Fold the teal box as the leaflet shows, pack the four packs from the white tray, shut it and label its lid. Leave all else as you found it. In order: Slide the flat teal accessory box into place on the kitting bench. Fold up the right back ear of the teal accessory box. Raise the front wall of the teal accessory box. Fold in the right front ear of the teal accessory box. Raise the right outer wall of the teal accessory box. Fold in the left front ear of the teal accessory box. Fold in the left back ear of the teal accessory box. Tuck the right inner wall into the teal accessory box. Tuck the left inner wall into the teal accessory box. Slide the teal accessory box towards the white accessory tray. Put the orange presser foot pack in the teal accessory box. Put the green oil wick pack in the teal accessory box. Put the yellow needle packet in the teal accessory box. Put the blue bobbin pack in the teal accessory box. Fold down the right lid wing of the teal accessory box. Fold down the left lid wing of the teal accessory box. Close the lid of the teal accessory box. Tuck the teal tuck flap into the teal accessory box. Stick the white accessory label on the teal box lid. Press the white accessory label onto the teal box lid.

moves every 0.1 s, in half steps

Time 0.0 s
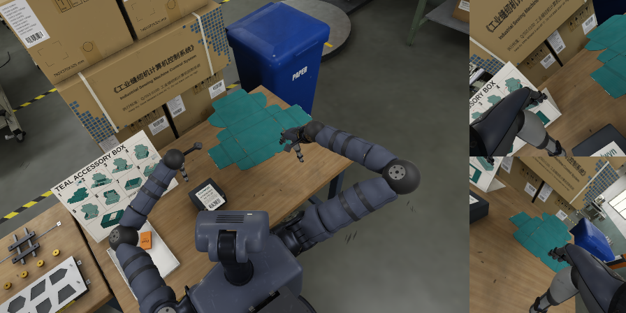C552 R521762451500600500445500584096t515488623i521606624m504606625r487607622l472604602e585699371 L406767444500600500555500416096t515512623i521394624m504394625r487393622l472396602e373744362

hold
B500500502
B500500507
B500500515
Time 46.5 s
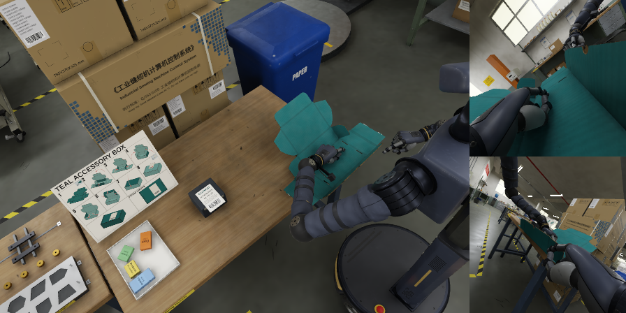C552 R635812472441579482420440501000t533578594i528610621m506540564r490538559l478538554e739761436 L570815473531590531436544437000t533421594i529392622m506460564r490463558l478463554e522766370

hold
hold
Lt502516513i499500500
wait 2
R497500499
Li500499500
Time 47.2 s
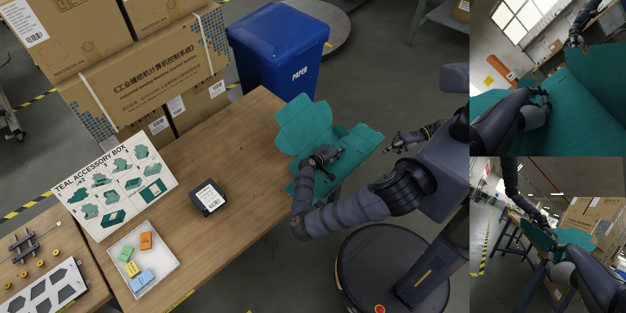C552 R636812472442579482419441501000t533578594i528610621m506540564r490538559l478538554e739761437 L570815473531590531436544437000t533422594i528391622m506460564r490463558l478463554e521766370

Lt502515513
hold
Lt501515512
R495504507504498502500
R486512524514496508500e480524505
R476512539518496511500e470534512 Lt502514512
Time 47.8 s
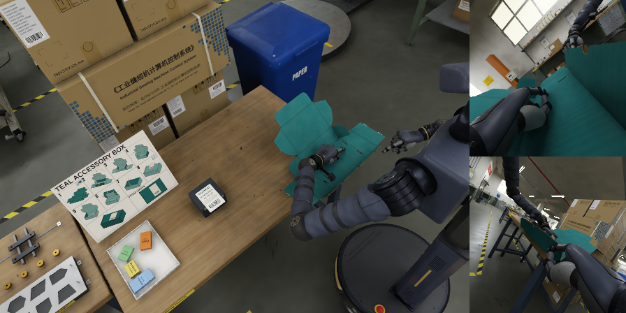C552 R634813474440578484421439497000t533578594i528610621m506540564r490538559l478538554e737764437 L570815473531590531436544437000t532422593i528390622m506460564r490463558l478463554e521766370

R468496546e474526531
R461482545500498500500e482512554 Lt502513512i501500500
R456476539492494493500
R450474529489490488500
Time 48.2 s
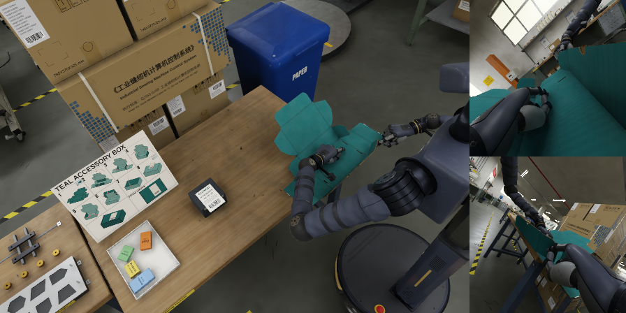C552 R626810483440578483422438494000t533578594i529609622m506540564r490538559l478538554e732767448 L570815473531590531436544437000t532421592i529390621m506460564r490463558l478463554e521766370

R445472513491486489500
R443472498495484491500 Lt501513511
R445476481498484492500i500503499
R449480467500482488500 Lt501512511i500501499
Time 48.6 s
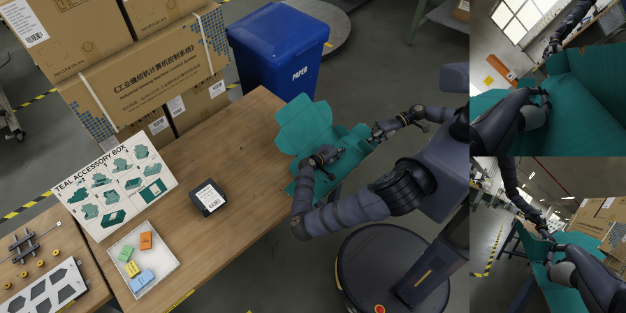C552 R615805482448581474418444487000t533578594i528608622m506540564r490538559l478538554e726767463 L570815473531590531436544437000t533421592i529390621m506460564r490463558l478463554e521766370

R455490457502480483500i501504498
R468498452503478482500
R487508450505476481500 Lt501512511
R503512457506480483500 Lt501511511i500500501
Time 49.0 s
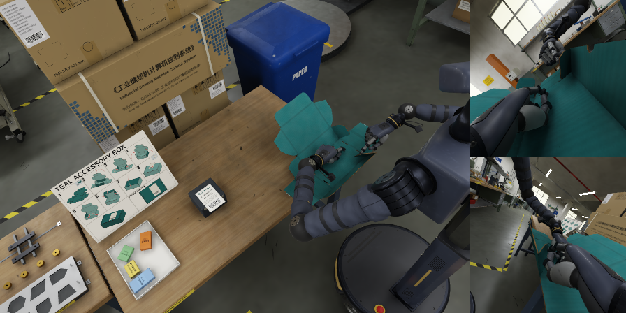C552 R609805472464588469415456472000t533578594i529612620m506540564r490538559l478538554e720767472 L570815473531590531436544437000t532421591i529390620m506460564r490463558l478463554e522766370

R505508476503490489500
R502500503500502500500i500499500 Li500499501
R503490533495516512500 Li499501501
R511488551493524520500
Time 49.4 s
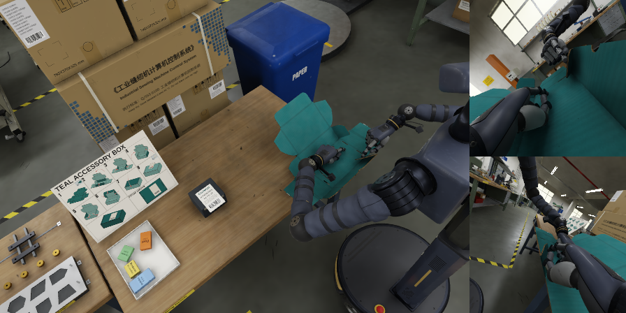C552 R610804472465588469414456473000t533578594i529611620m506540564r490538559l478538554e721766472 L570815473531590531436544437000t532421591i529389621m506460564r490463558l478463554e522766370

R528498558495526524500i501499501
R548508556499526523500i500499501 Li500501500
R571514544504526523500
R583518529505526525500 Lt502511511
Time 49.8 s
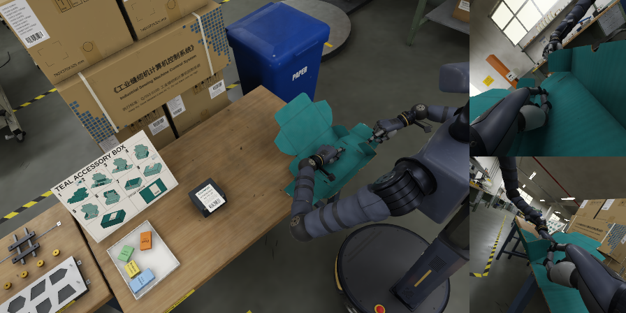C552 R620805483444580477420441489000t533578594i529610621m506540564r490538559l478538554e730765459 L570815473531590531436544437000t532421591i529389621m506460564r490463558l478463554e522766370

R579522505501522527500 Li500502500
R570528485498516529500
R559534471493512532500
R545542470492510534500e472532426 Lt502510511i499502501
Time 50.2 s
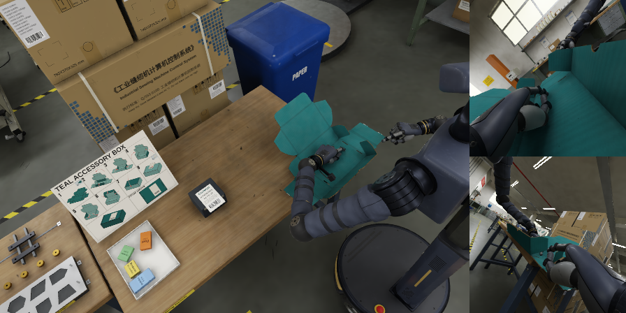C552 R635810482426565485434425501000t533578594i529610621m506540564r490538559l478538554e732769436 L570815473531590531436544437000t532421591i529390621m506460564r490463558l478463554e522766370

R524548477496510532500 Li499503501
R501556486502514531500
R482566489508518530500 Lt502511511
R470570492510520529500 Li499503502
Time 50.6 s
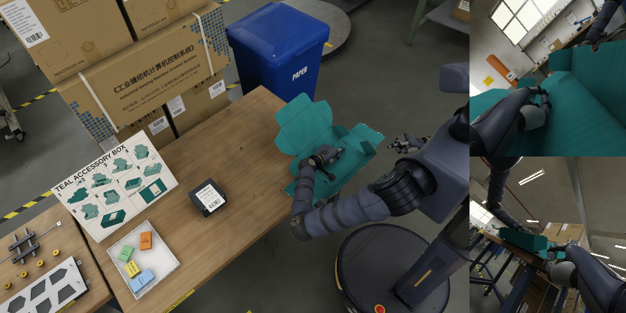C552 R637821479411545495455411506000t533578594i529610621m506540564r490538559l478538554e719779425 L570815473531590531436544437000t532420591i529390621m506460564r490463558l478463554e522766370

R462566494510522526500 Li500502502
R456554500511520524500
R449534511508518523500 Lt501511511i500502501
R446516526507514521500e432526534
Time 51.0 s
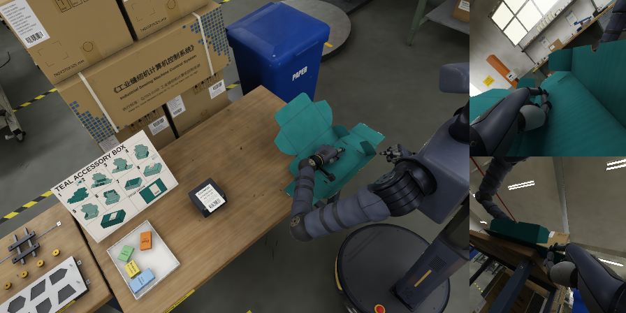C552 R628831480404526512475403505000t533578594i529610621m506540564r490538559l478538554e700789425 L570815473531590531436544437000t532421592i529390622m506460564r490463558l478463554e522766370

R444508543506508515500
R453496547502500508500 Li500502500
R475468533497490499500
R494446513496482489500 Li500501500
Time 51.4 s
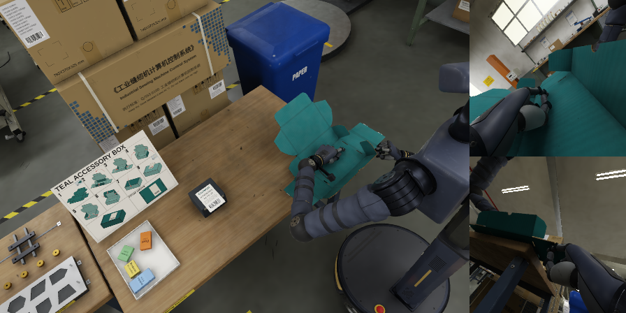C552 R618829488402518512482402503000t533578594i529610621m506540564r490538559l478538554e692791433 L570815473531590531436544437000t532420591i529390621m506460564r490463558l478463554e522766370

R501438497495484480500
R497438490495490475500e574474469
R488438484497494470500e575470473
R480442481500494468500i501504499e567468485
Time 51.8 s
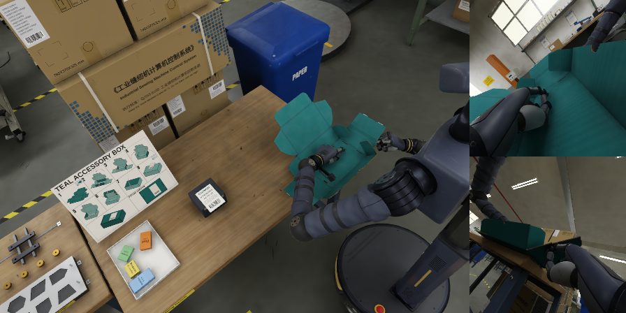C552 R618817486407537503463407504000t533578594i528607622m506540564r490538559l478538554e707786428 L570815473531590531436544437000t532421592i529390621m506460564r490463558l478463554e522766370

R476450482503492468500e560470507
R470460485504488470500i501505498 Lt502511511
R468472488504482470500
R469480490502478471500i501504498
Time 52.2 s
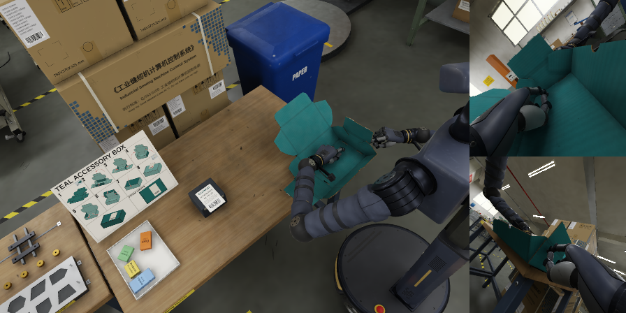C552 R613809482418558496442418497000t533578594i528609622m506540564r490538559l478538554e719780435 L570815473531590531436544437000t532421592i529390621m506460564r490463558l478463554e522766370

R471484494502478471500i501504498
R485488502503484477500
R517490518502496492500 Li500502501
R544490528499504503500
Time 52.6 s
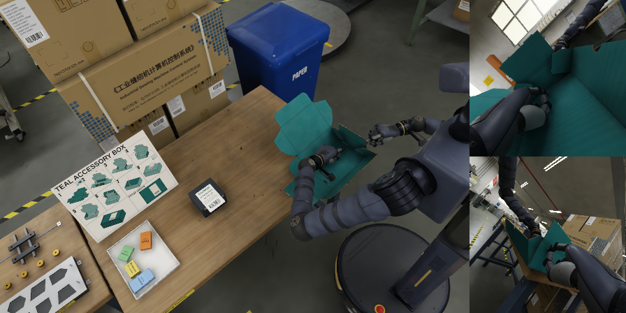C552 R611806482428569489432428489000t533578594i529611620m506540564r490538559l478538554e723775448 L570815473531590531436544437000t533420591i529390621m506460564r490463558l478463554e522766370

R554492534499508505500i501502500e522486483 Lt501511511
R552494539500508504500e520484491
R550496543501506502500i501500500
R540496537500506500500i500498501
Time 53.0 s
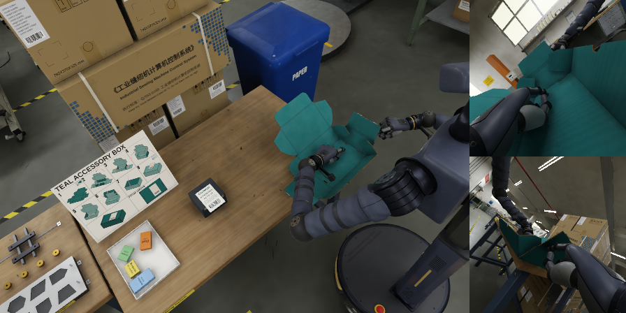C552 R623804491426567492434425493000t533578594i530613620m506540564r490538559l478538554e728772445 L570815473531590531436544437000t532420592i529390621m506460564r490463558l478463554e522766370

R519498521i499497501
hold
hold
hold
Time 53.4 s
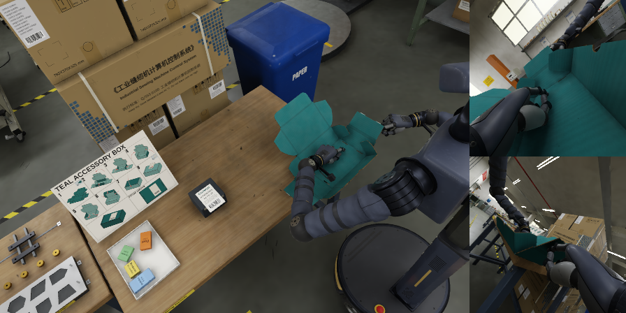C552 R626804493426567494434425494000t533578594i529610621m506540564r490538559l478538554e728772445 L570815473531590531436544437000t532420592i529390621m506460564r490463558l478463554e522766370

R514476533505500485500
R526452566512502472500 L500514488499500503500i500502500
R520442571515502466500e546416589 L492486466499494503500
R503440554513502467500e538408591 L480458437499486503500t501511511
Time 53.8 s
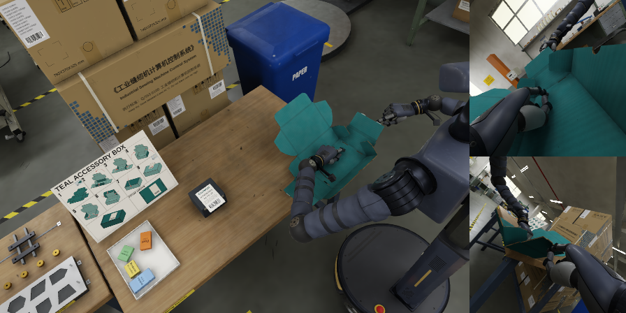C552 R630796504438578499422438490000t533578594i529610621m506540564r490538559l478538554e735761457 L570814470530590531437543436000t533425597i529392622m506460564r490463558l478463554e520764367

R480430530501506478500e522420579 L459452424502484499500t501508507i500499500
R458426510488512491500e505438566 L443464420502488496500t500496496i500498500
R439442494481516499500e492450562 L432478421501490495500t499492493
R427462482479518500500e483458563 L429486428501490495500t499492493
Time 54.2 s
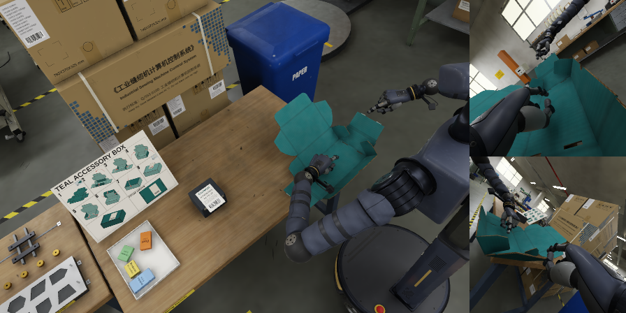C552 R622782507446584499416446498000t533578594i529610621m506540564r490538559l478538554e737745474 L558806454528589535445545430000t533427599i529390621m506460564r490463558l478463554e515754347

R436482477486516496500e477466557 L442492443500492496500t499495496
R450496478497514490500e476480543 L457496458501494497500
R460504479500512488500e474512524 L465498463501496497500
R460504479499512489500e464556502 L466498464501496497500
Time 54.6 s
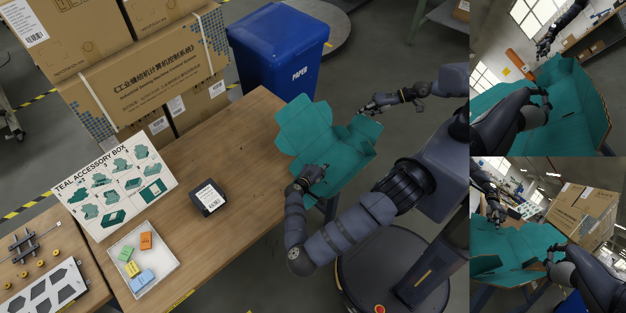C552 R611780503452588500413452510000t533578594i529610621m506540564r490538559l478538554e732742483 L548804443529588537449547428000t532422595i529390622m506460564r490463558l478463554e516748335

R449508471498516485500e442610480 L459498452500492496500
R435512463500522479500e411636470 L451500434501490495500
R430516450500528479500e390634461 L450504416500486493500
R434518432500532484500 L456506407502484492500
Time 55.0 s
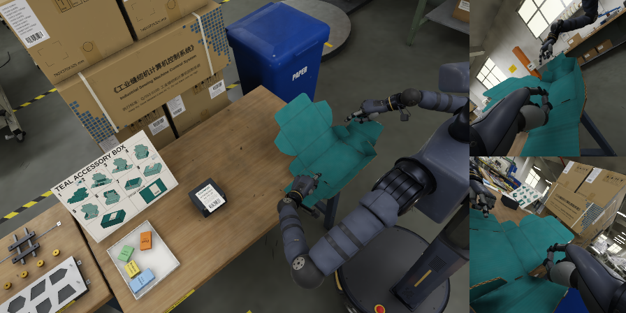C552 R598783494464593505410464524000t533578594i529610621m506540564r490538559l478538554e714768477 L538804429529587540457549424000t532422595i529390622m506460564r490463558l478463554e518739323

R447518427500530488500 L470508416502486492500
R464514440501524490500 L488508435503488494500
R475516452500520493500 L502508451503490494500
R478518457499516494500e445542437 L506508455503492494500
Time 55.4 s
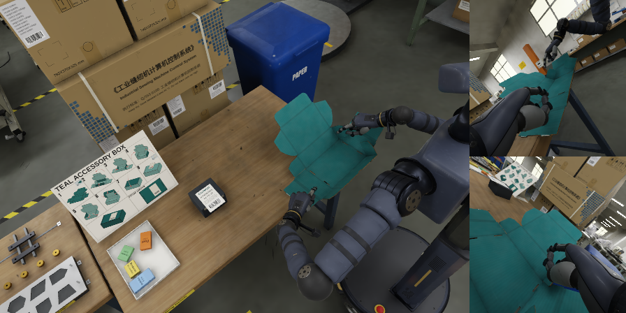C552 R589787481472595511414470541000t533578594i529610621m506540564r490538559l478538554e696784465 L534805414530584545467553422000t532422595i529390622m506460564r490463558l478463554e522731314

R477520456499516494500 L509512451505492497500e554518449
R469536449500520493500 L524524445515490503500e590548435
R462556446500520493500 L538536441527488510500e629576431
R465578455500514496500 L543542450530486513500e647588446
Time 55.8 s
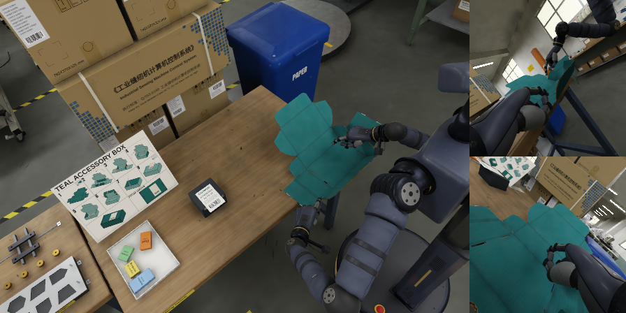C552 R583795470479597513419475553000t533578594i529610621m506540564r490538559l478538554e685791449 L539810403524579557472562427000t532422595i529390622m506460564r490463558l478463554e541740302

R474590471 L547540473528488512500e644590473
R489578488500500500500 L558530517517490506500e622582500
R497556499 L559516551507492500500e588566517
R501542502 L524496553
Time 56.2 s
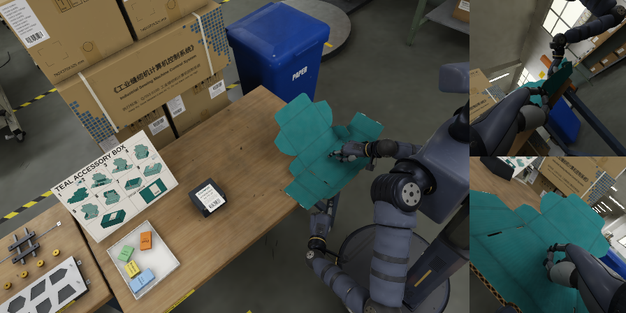C552 R580811466480597514420476555000t533578594i529610621m506540564r490538559l478538554e687792443 L550816406515571569474570434000t532422595i529390622m506460564r490463558l478463554e567758300

R500534500 L484478541499500498500
R500524500 L470472536494504494500
L475472542492506493500
Ri501494502 L484470548490508494500
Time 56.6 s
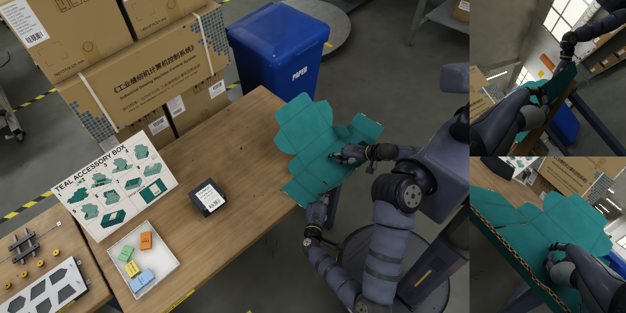C552 R579814466477596515421473555000t533578594i528616619m506540564r490538559l478538554e689791442 L546811414518573566474569432000t532422595i529392622m506460564r490463558l478463554e559759304

L495468551488512495500i500498499
Ri501490504 L509470548489514497500i500496498e419478528
Ri501489505 L522474543491514500500
Ri501487505 L533480538489514501500i501495498
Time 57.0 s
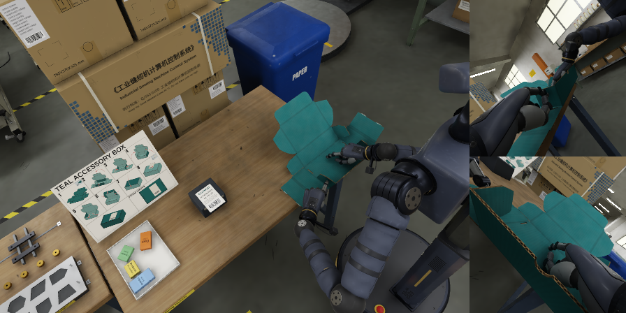C552 R579814467477596515421473555000t533578594i529617618m506540564r490538559l478538554e688792442 L548805424526577558469563429000t532422595i528393622m506460564r490463558l478463554e542755309

Ri501487505 L541484536486514503500
Ri501486505 L547494531483516507500
L549502521483518510500i501498499
Ri500485506 L545510502483518510500
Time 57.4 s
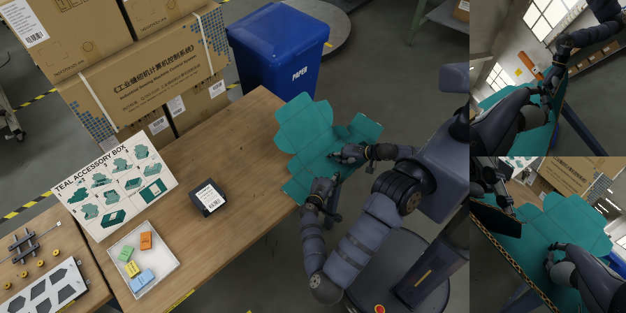C552 R579814467477596515421472555000t533578594i529615619m506540564r490538559l478538554e689792441 L558804430528585545457553427000t532422595i529389620m506460564r490463558l478463554e528749318

Ri500484506 L537516488483516510500i501499500e460472530
Ri500486505 L522512490490510506500e476482518
Ri500484505 L499500498498500501500
L467480503508486498500i500502501
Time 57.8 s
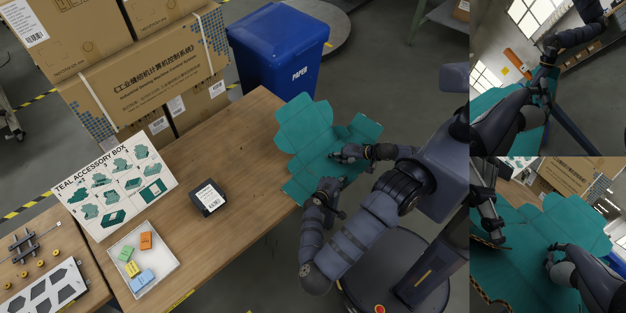C552 R579814467476596515421472555000t533578594i529614620m506540564r490538559l478538554e689791441 L562806428527589537450546426000t532422595i529387620m506460564r490463558l478463554e523745321

Ri499482506 L439470507512478498500
L425482510501484495500i500503501
Ri499481506 L418496514489496488500
L413506517479506484500i500501500
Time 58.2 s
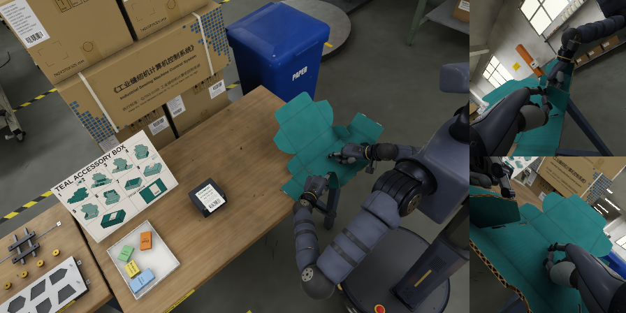C552 R579814467476596515421472555000t533578594i529614620m506540564r490538559l478538554e688792441 L548801430527587540460548422000t532422595i529390621m506460564r490463558l478463554e523743320

L411510518475510484500
Ri499480506 L403510516484510493500
L397510513496508500500
Ri499480506 L393510510499506503500e487522546
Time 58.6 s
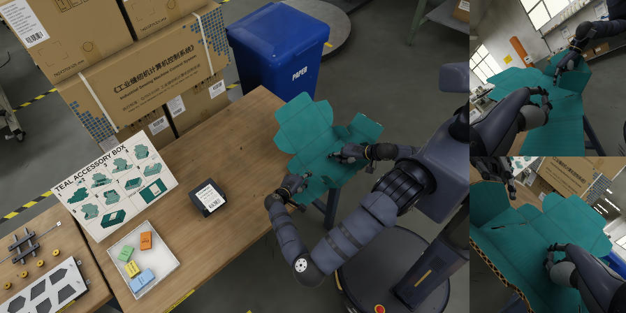C552 R579813467476596515421472555000t533578594i529613620m506540564r490538559l478538554e688792441 L527804432536589528458542420000t532422595i529390621m506460564r490463558l478463554e520749330

L403506512500506504500e486518547
Ri499479506 L442504508e492510530
hold
hold
